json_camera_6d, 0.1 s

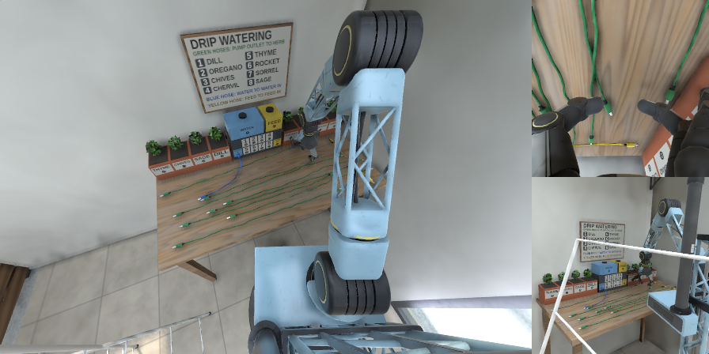R 239 -140 1039, 14 46 88, -44 -76 47, 53, tips 0 -39 162, 30 124 157, 0 38 165, -30 124 157. Base. Head -2 54. Camera 1605, 0 -59 -81
{"arm": {"position": [0.239, -0.140, 1.039], "rotation": [-0.885, 0.454, -0.099, -0.444, -0.765, 0.467], "gripper": 0.053, "thumb": [0.000, -0.039, 0.162], "index": [0.030, 0.124, 0.157], "middle": [0.000, 0.038, 0.165], "ring": [-0.030, 0.124, 0.157]}, "base": [0.000, 0.000, 0.000], "head": [-0.028, 0.938]}

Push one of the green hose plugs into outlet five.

{"arm": {"position": [0.238, -0.140, 1.040], "rotation": [-0.885, 0.454, -0.099, -0.444, -0.765, 0.467], "gripper": 0.070, "thumb": [0.000, -0.050, 0.175], "index": [0.030, 0.124, 0.157], "middle": [0.000, 0.046, 0.176], "ring": [-0.030, 0.125, 0.157]}, "base": [0.000, 0.000, 0.000], "head": [-0.028, 0.938]}
